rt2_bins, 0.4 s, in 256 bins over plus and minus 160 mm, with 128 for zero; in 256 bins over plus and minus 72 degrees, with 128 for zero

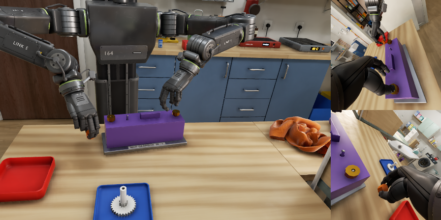R 514 -169 89, 3 2 -100, 92 38 3, 13, tips 13 27 104, 20 52 105, 4 52 105, -9 36 47, -19 35 43. L 468 88 129, 0 2 -100, -37 93 2, 32, tips 13 -17 105, 20 -62 105, 5 -62 106, -8 -34 55, -18 -33 50. Base. Camera 1121 -181 481, -83 32 -47, 32 94 7

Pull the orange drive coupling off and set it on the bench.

0 128 126 88 128 128 127 255 127 121 131 129 133 130 128 131 130 128 128 128 128 128 128 128 136 126 128 128 57 153 128 128 128 128 128 128 128 128 128 128 128 128 128 128 128 128 128 128
